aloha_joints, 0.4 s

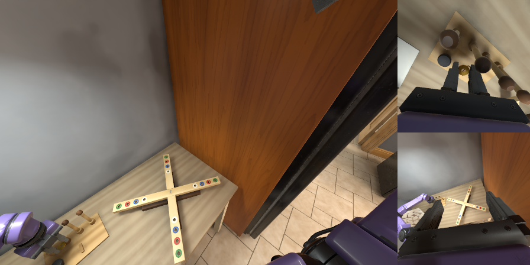R joints -20 123 -84 81 75 130 -22, 343 -275 1607, 67 42 -61, 43 -89 -15, 94. L joints 100 83 54 101 65 75 56, 424 460 889, 0 -1 -100, 85 -53 1, 24. Torso joints 838. Base. Camera 131 -27 1566, 74 -24 -63, -31 -95 0
[1.737, 1.449, 0.946, 1.767, 1.138, 1.310, 0.970, 0.26, -0.346, 2.151, -1.469, 1.414, 1.312, 2.268, -0.386, 1.00, 0.838, 0.000, 0.000, 0.000]

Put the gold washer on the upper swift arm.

[1.745, 1.431, 0.948, 1.793, 1.127, 1.327, 0.990, 0.00, -0.346, 2.151, -1.469, 1.414, 1.312, 2.268, -0.387, 1.00, 0.838, 0.000, 0.000, 0.000]
